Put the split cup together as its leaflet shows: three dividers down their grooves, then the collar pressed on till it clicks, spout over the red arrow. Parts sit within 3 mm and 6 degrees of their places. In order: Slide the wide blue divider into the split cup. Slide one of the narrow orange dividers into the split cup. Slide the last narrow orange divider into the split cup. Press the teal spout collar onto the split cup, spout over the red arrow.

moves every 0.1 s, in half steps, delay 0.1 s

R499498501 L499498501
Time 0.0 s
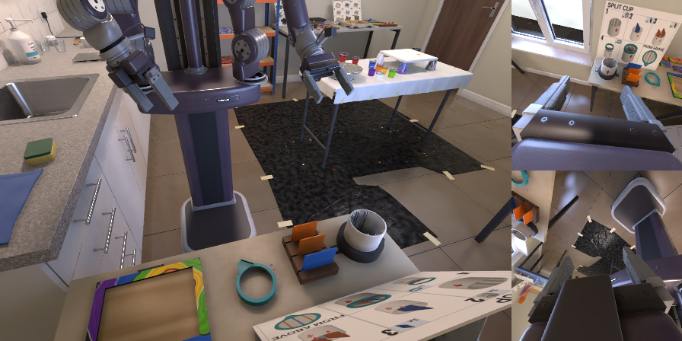C539 R442567399540591512418529550094e408473446 L556568421537551422408506461094e506478482

R499494501 L499494501
R500484500e500486500 L499484501e500486500
R500470500e500470497 L500470500e503470497
R499458501e500458500 L500456500e501458499
R499448501e499456504 L499448501e491454506
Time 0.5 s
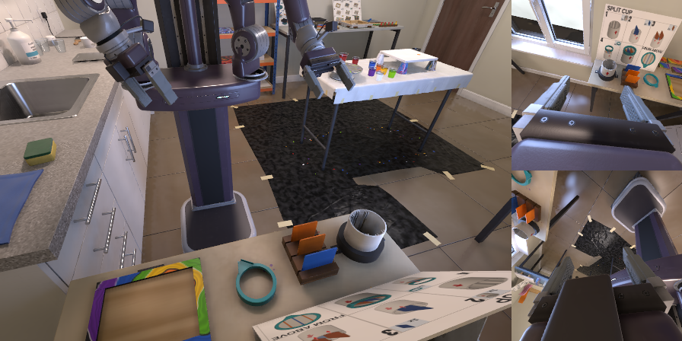C539 R442563399540591512418529550094e408470446 L556563421537551422408506461094e505475482

R499448501e500456506 L499446501e491454506
R499454501e500458503 L499452501e497456503
R499458501e500458500 L499458501e500460500
R500458500e500458500 L500458500e501460499
R500458500e500458500 L500458500e501458499
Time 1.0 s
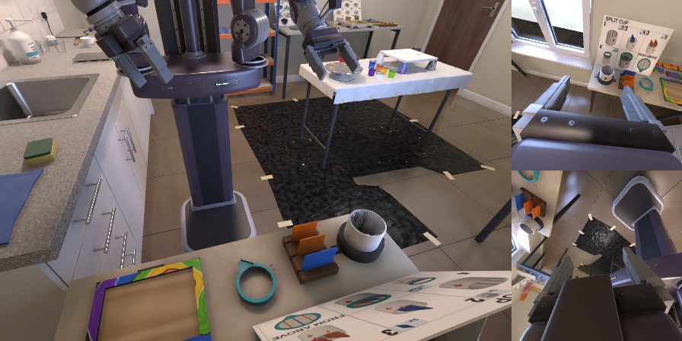C539 R442550399540591512418529550094e407458447 L556551421537551422408506461094e504463483

R499460501e500458500 L499460501e501460499
R499458501e500458500 L499458501e501460499
R499458501e500458500 L499456501e501458499
R499458501e500458500 L499458501e501458499
R500462500e500458497 L501464501e506462497
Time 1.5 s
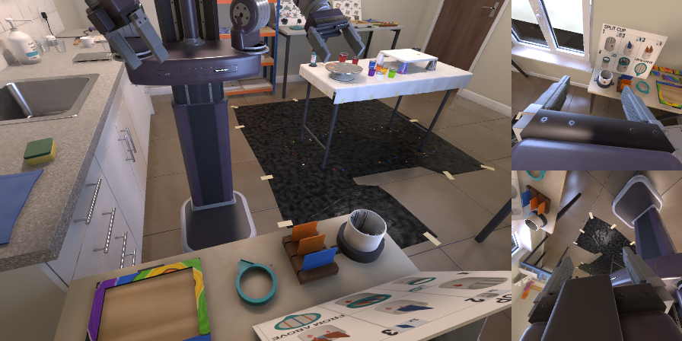C539 R442539399540591512418529550094e407447447 L556540421537551422408506461094e504452483

R500472500e502462493 L501472501e511466495
R500486503e502478493 L499486501e509480494
hold
hold
hold
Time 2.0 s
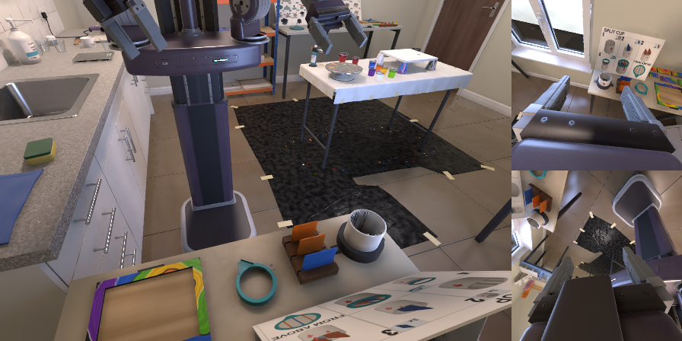C539 R442535399540591513418529550094e408440446 L556536421537551422408506461094e506445482

L499496501
hold
B506502493
B517507479
B531512463
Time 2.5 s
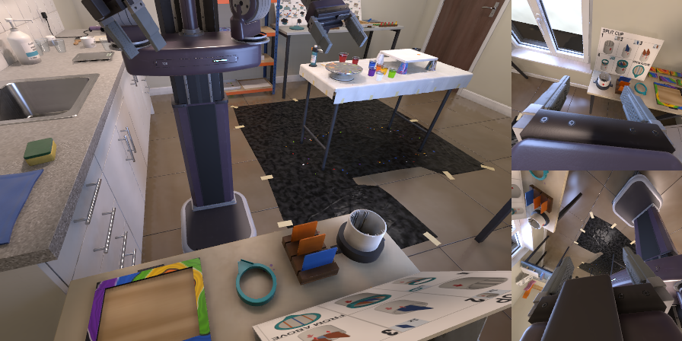C539 R441535399540591512419529551094e408440446 L555535419536551422408506462094e506445481

B543515450
B552518439
B558520432
R499500499 B560520429
B559519431
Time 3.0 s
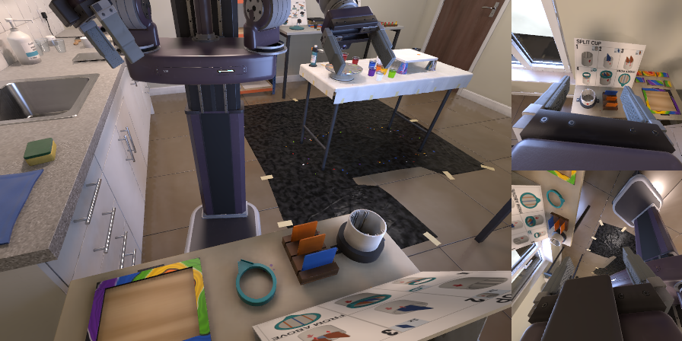C539 R437535378541591503431529567094e413440433 L553535374519551416402506482094e516445449

L494496503 B553518438
B544515447
B532511461
B520507476
hold
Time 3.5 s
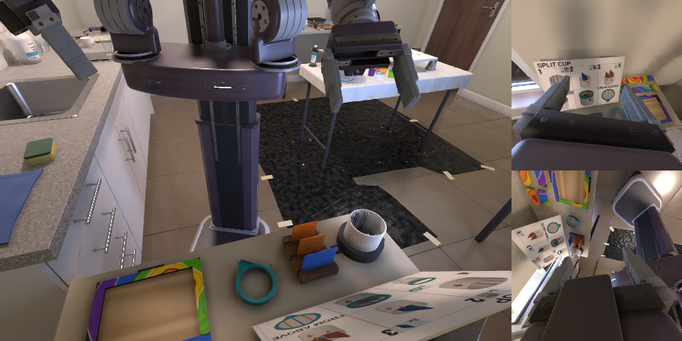C539 R428535359541591496445529579094e415440418 L541536334502552414400506501094e519445413

hold
hold
hold
hold
hold
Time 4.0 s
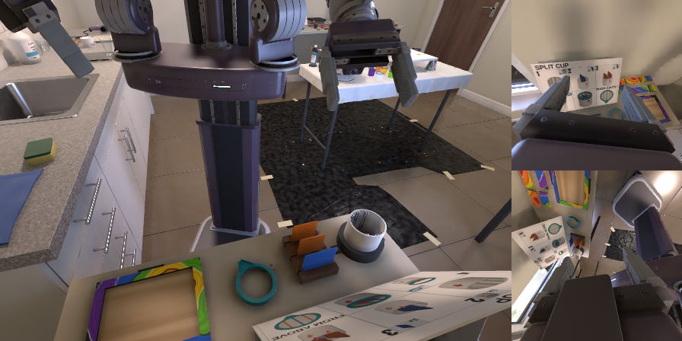C539 R428535361541591495446529579094e415440417 L540535334502551414400506501094e520445410

hold
hold
hold
L499516501501508499500
L496538496506520497492
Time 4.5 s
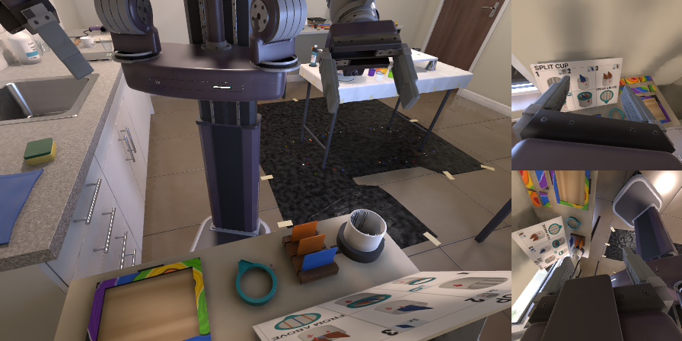C539 R428535360541591495446529579094e415440417 L540535334501551414400506502094e520445410

L496570490511536495500
L495596489513550493493
L493612490514560492500
L492616494516562493494
L492616497517560492500
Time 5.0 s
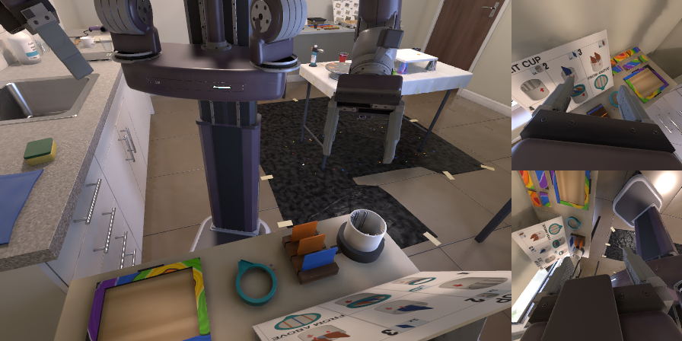C539 R428535360541591495446529579094e415440417 L539558331471561426410509543073e538456392

L492618497516560490494
L493616496516560490500
L494614497516560490493
L496608499516558490500
L499598499514552492500
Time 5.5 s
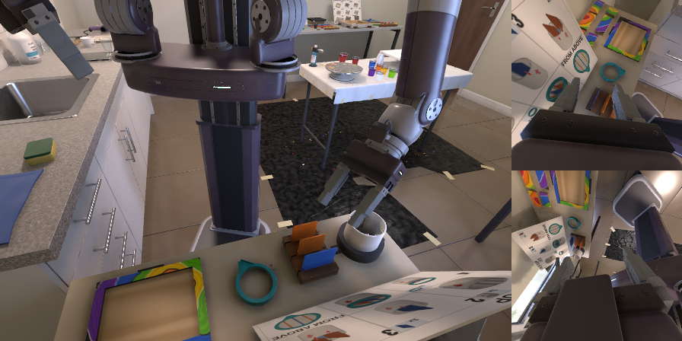C539 R428535360541591495446529579094e415440417 L537589330443572461448505585060e555480372

L499572499510538493500
L499544501506524494500
L497518503501512496500
L497504503
hold
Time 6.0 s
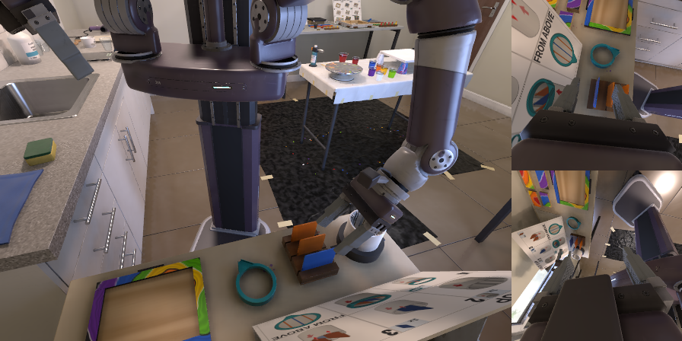C539 R428535360541591495446529579094e415440417 L537603329438576482472500596060e557496362

hold
hold
hold
hold
L499494504
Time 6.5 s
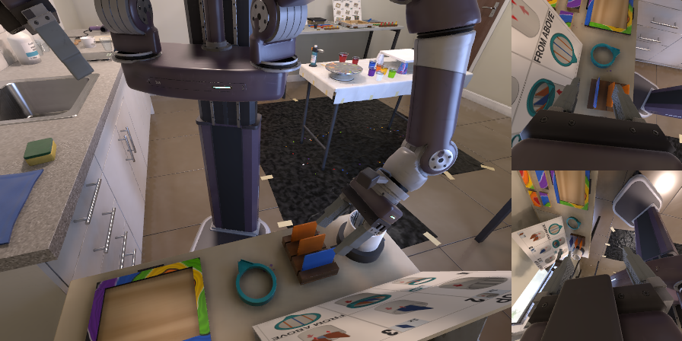C539 R428535360541591495446529579094e415440417 L537603329438576482472500596060e557496361

hold
L497496503
hold
hold
L496510504500500500460
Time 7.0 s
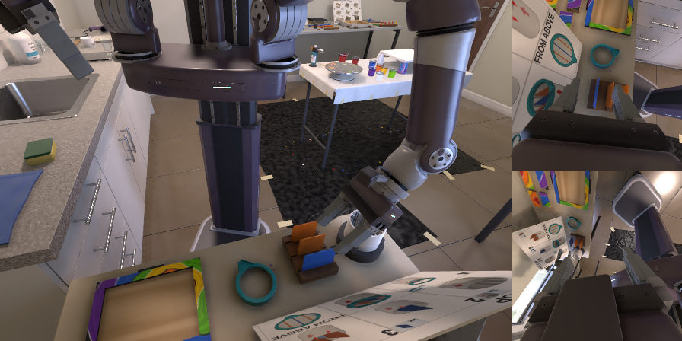C539 R428535360541591495446529579094e415440417 L537603329438576482472500596060e557495362

L491524508500500500460
L486542511500500500467
L484554510
L487554507
L494544506
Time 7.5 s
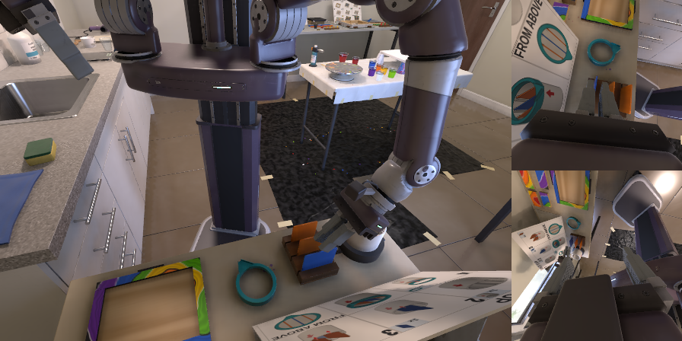C539 R428535360541591495446529579094e415440417 L534613331438576482472500596013e557502360

L499530504
L499516504
L499506501
hold
hold
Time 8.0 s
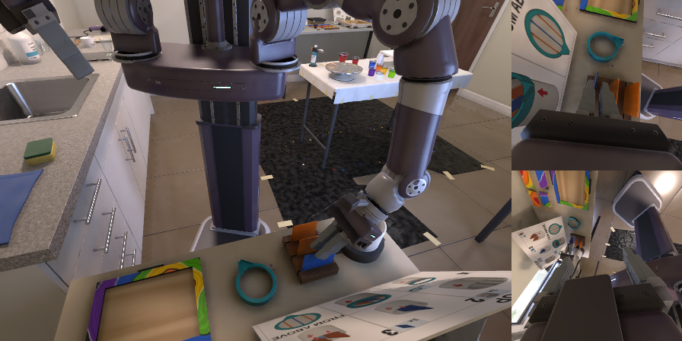C539 R428535360541591495446529579094e415440417 L534619331438576482472500596013e557509359

L499498501500500500487
hold
hold
hold
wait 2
L499482504
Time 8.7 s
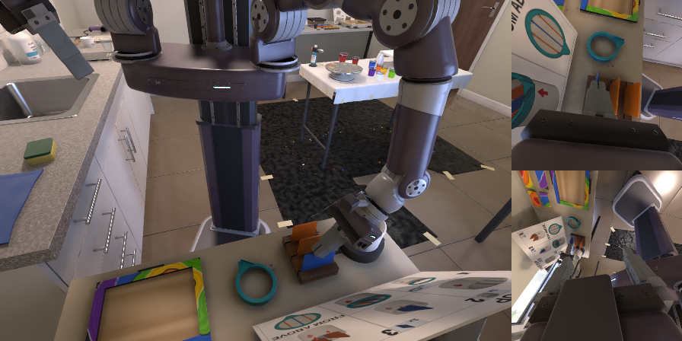C539 R428535360541591495446529579094e415440417 L534619331438576482472500596001e557510359

L499462504
L497434503
L497416503500498500500
L503414506500492500500
L510424507501482501500
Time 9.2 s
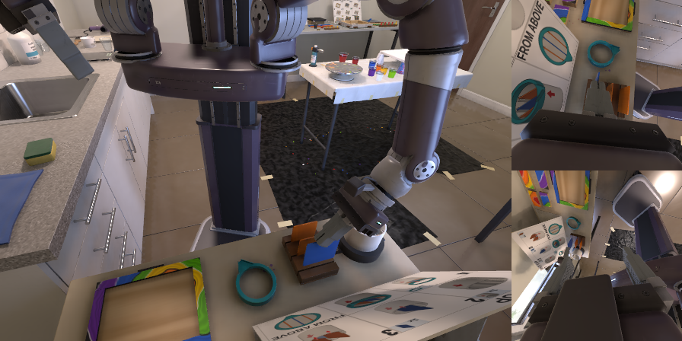C539 R428535360541591495446529579094e415440417 L534607331439577481471500596001e556498361

L518444510501468501500
L524464513500454500500
L531484520499442501500
L535494522499436501500
L538498525500434500500
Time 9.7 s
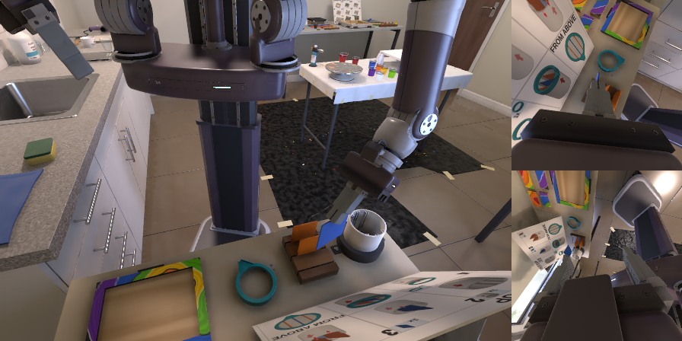C539 R428535360541591495446529579094e415440417 L539595334448576461441500580001e557485371

L539498526500432500500
L538498528500432500500
L538498528500432500500e494494528
L541498528500432500500e491496520
L542500529500432500500
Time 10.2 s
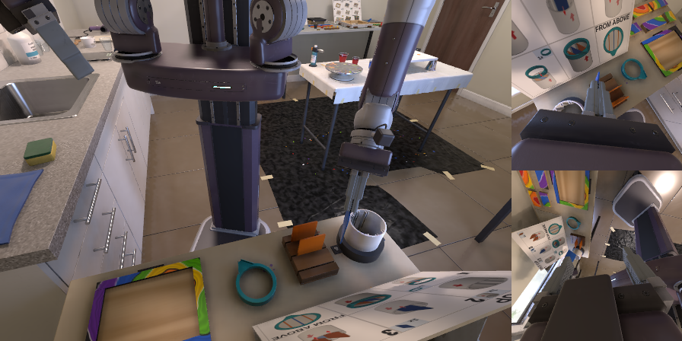C539 R428535360541591495446529579094e415440417 L549595340479576438405500531001e557482380

L539500529500436500500
Re500500500 L535498528499440499500e463500516
L525496520499454499500e459500518
Re501504504 L515496513499472499500e466500514
L508498506501486499500
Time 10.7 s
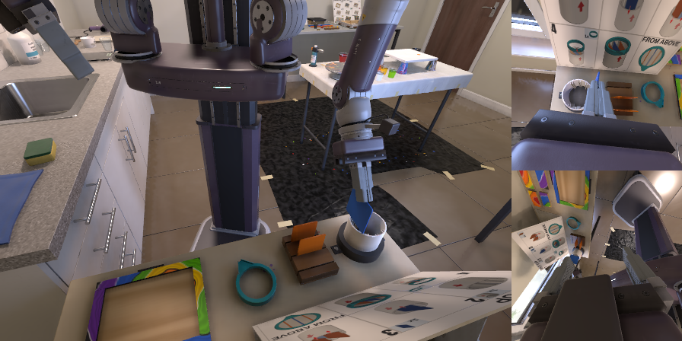C539 R428535360541591495446529579094e415441417 L559595347514576436402499478001e550483385

hold
hold
hold
hold
hold
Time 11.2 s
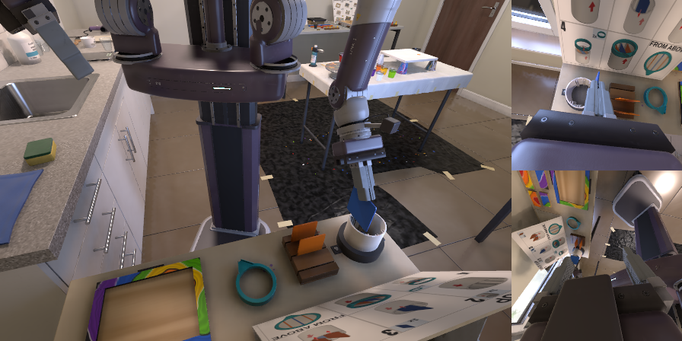C539 R428535360541591495446529579094e416441417 L561595347518576438404500472001e548482386

hold
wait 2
L508500503
Re500498500 L520502506e508506514
Re500496500 L531508509e512512521
L537512512500498500500
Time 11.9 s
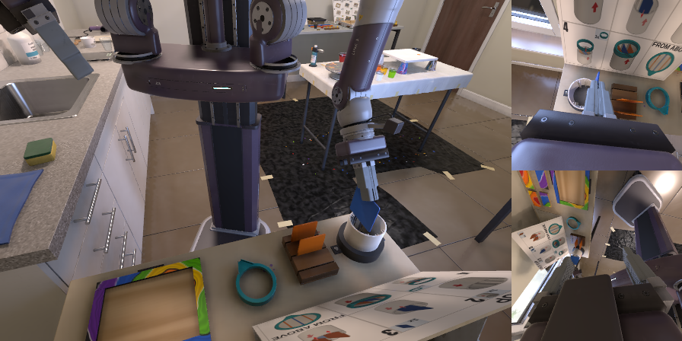C539 R428535360541591495446529579094e415441417 L563596348518576437404500472001e549483387

L528514509
L515514505
L504512501
L499510501
hold
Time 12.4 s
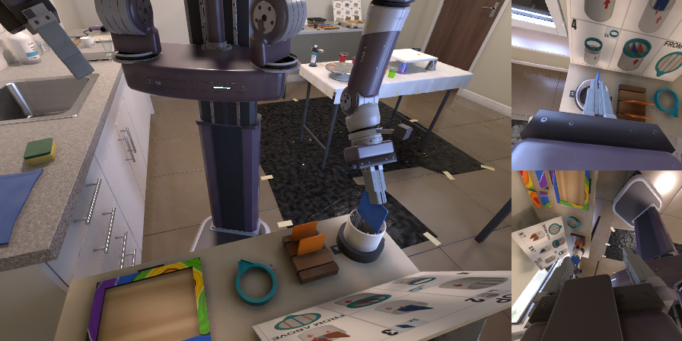C539 R428535360541591495446529579094e415440417 L568600349518576438404500471001e553487389

hold
L500498503
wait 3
L499512501
L499528501
L497544503
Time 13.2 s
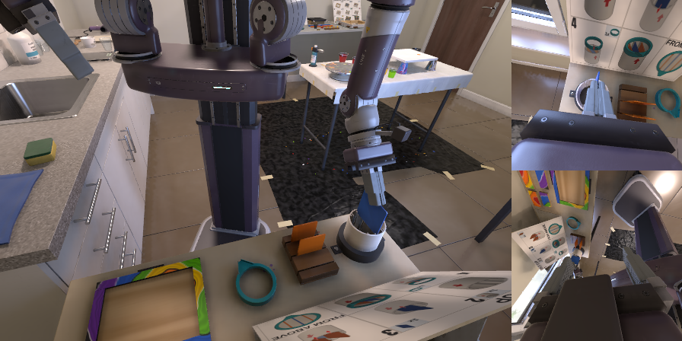C539 R428535360541591495446529579094e415440417 L569601349519576438404500471001e554489388

Re500498500 L497552503e503554500
Re499498499 L499554504e499556501
Re499498499 L499548504e499550501
L497536503e499540501
Re501504504 L497524503e497528503
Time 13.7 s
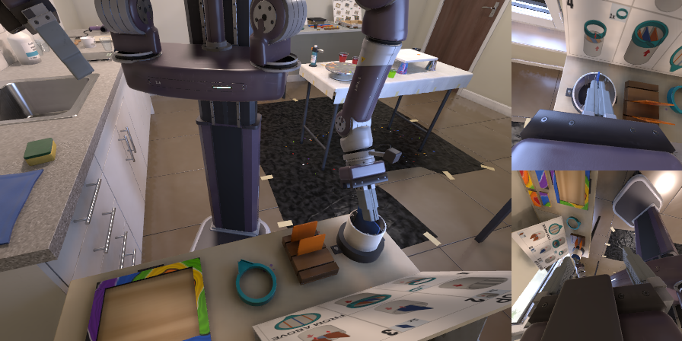C539 R428535360541591495446529579094e415440417 L569615349518576437404500471001e555502388

Re501500501 L497516506e497518503
L499508504
hold
hold
hold
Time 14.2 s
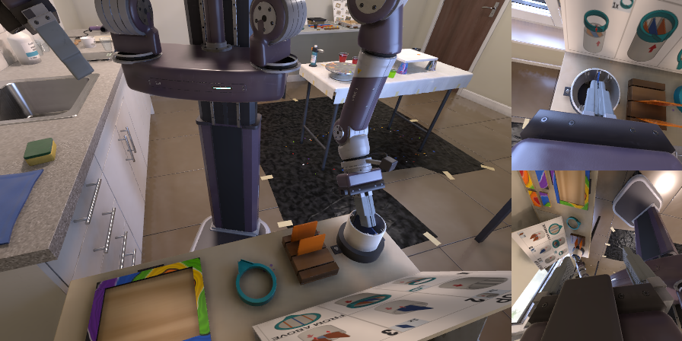C539 R428535360541591495446529579094e415441417 L569619349519576437404500471001e555506388

L497498503500500500514
L497498503500500500507
hold
hold
hold
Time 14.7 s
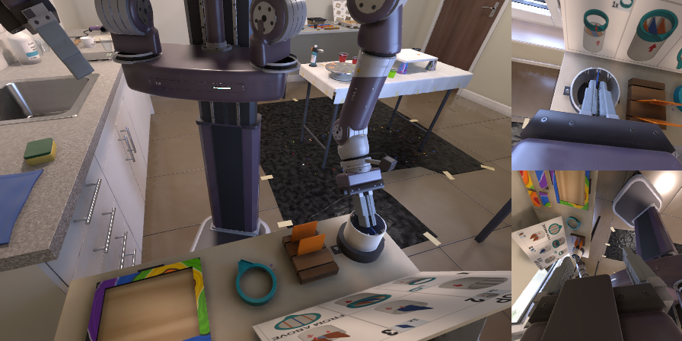C539 R428535360541591495446529579094e415441417 L568619349519576437404500471006e555506388

hold
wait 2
L499480501
L496462501500502500505
L489452497500514500500
L476454492499528501507
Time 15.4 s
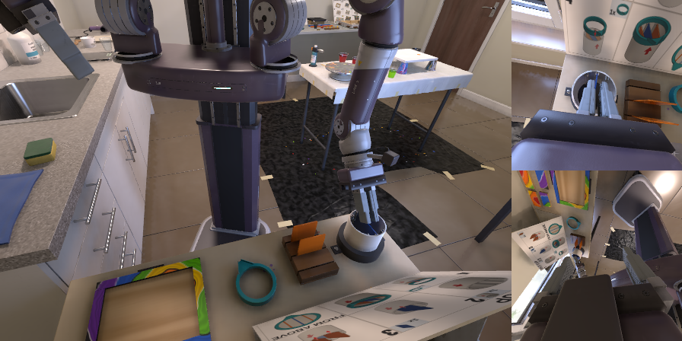C539 R428535360541591495446529579094e415441417 L568614349518576437404500473011e554502388

L461468488497544500500
L449484485499558501508
L445492483497566503500
L444494485497566503508
L442494486497566503500
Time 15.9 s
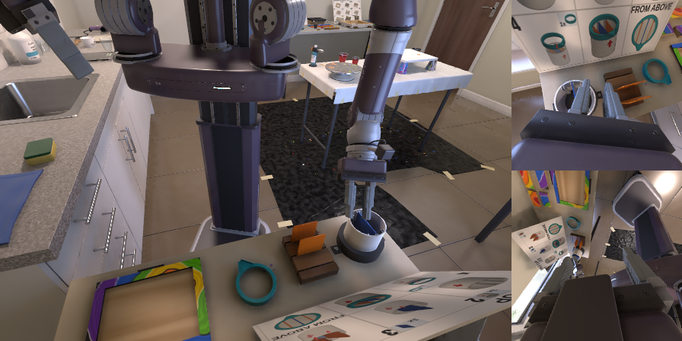C539 R428535360541591495446529579094e415441417 L557608345487575435402499518035e556496389

L442492486497566503508
L444492488496568501500
L444492490496568501508
L445492492497566503500
L445492492499564501510
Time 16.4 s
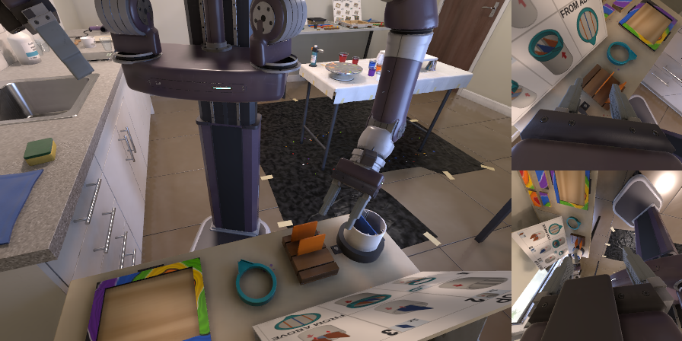C539 R428535360541591495446529579094e415441417 L542606342452573452429499570050e559497381

L449494493499562501500
L453494495499556501500
L468494498499542501500
L479496501499526501500
L490496501499514501500
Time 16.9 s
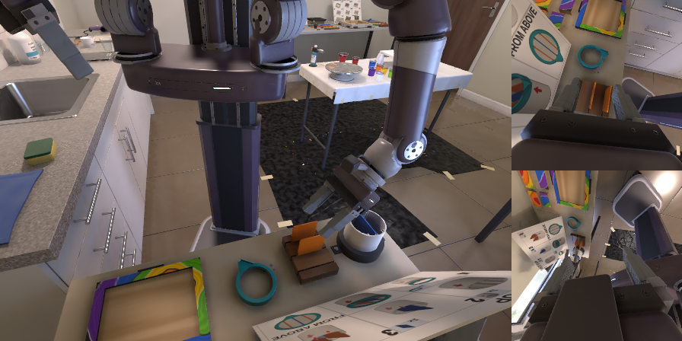C539 R428535360541591495446529579094e415441417 L532605340434572479469500595060e556498370

hold
hold
L499498501
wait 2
L499510501500498500460
L499524501500498500460
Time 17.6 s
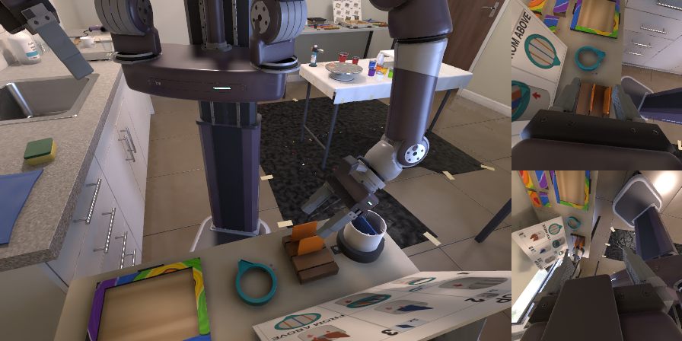C539 R428535360541591495446529579094e415441417 L531605340433572481472500596059e555499369

L500540500500500500467
L501548501
L501546501
L500536503499498499500
L499522501
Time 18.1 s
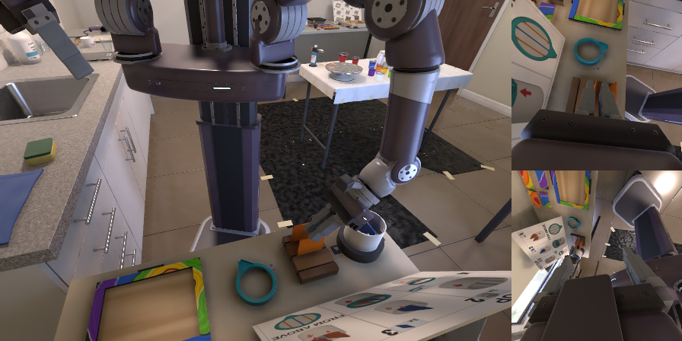C539 R428535360541591495446529579094e415441417 L531617340433571481472499596013e557509367

L497512503
L499504501
hold
hold
L500498503500500500487
hold
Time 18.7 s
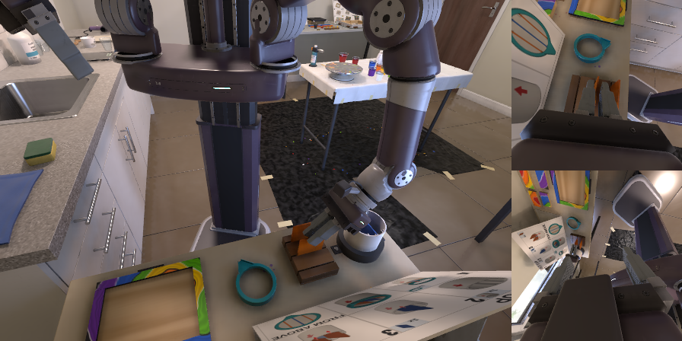C539 R428535360541591495446529579094e415441417 L531619340433572480471500596013e557512367

hold
hold
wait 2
L497482503
L499464501
L499436501
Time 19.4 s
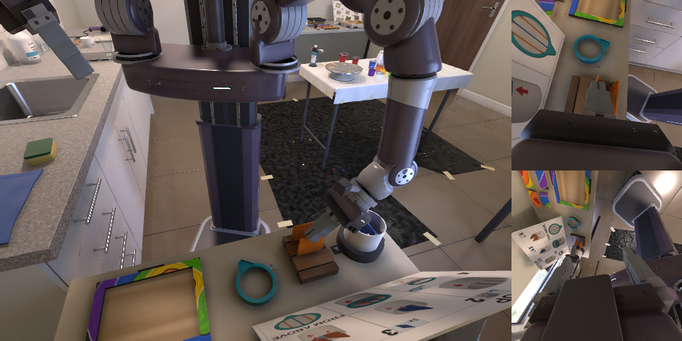C539 R428535360541591495446529579094e415441417 L531617340433572480471500596001e557511367

L500416503500498500500
L506412503500492500500
L511424503499482501500
L521446505499466501500
L530466508500454503500
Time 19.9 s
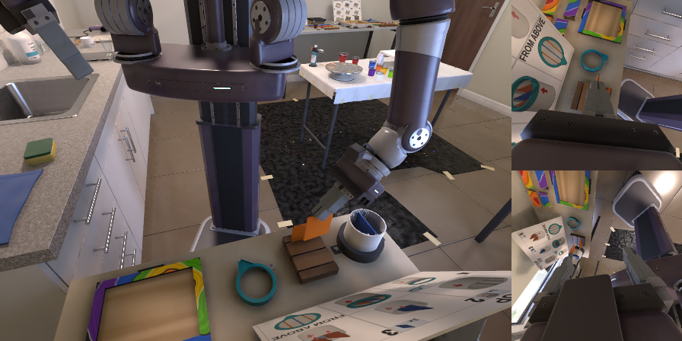C539 R428535360541591495446529579094e415441417 L533598340436572473462501592001e555493372

L538482508500444503500
L544494508500436500500
L546498511500432500500
L548498512500432500500
L549498514500432500500
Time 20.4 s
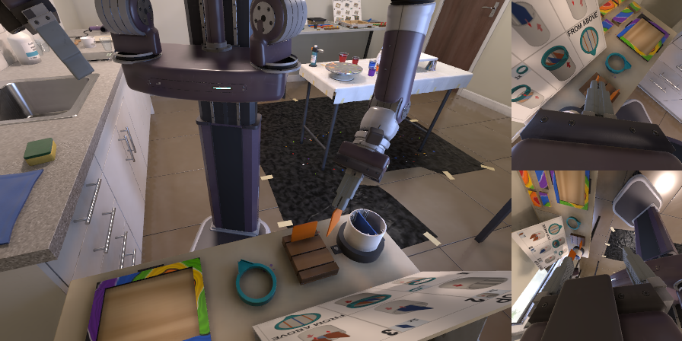C539 R428535360541591495446529579094e415441417 L544595342459571443419500558001e556487384

L551500515499432499500
L549500516499432499500
L549498516500432500500
L546498516500434500500
L544498516500440500500
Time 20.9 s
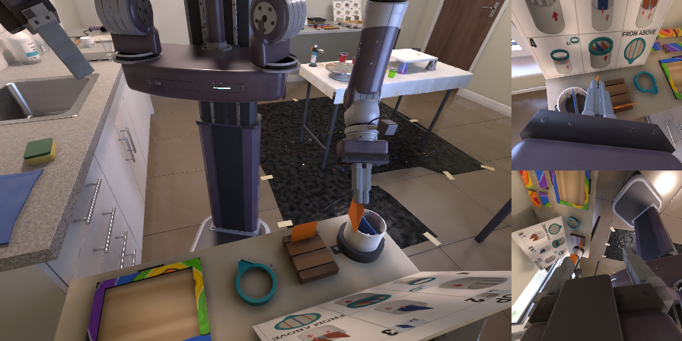C539 R428535360541591495446529579094e415441417 L558595345499571430400499500001e551486392

L534498512500456497500
L521498507500472497500
L508498503500486500500
L501498501500494500500
hold
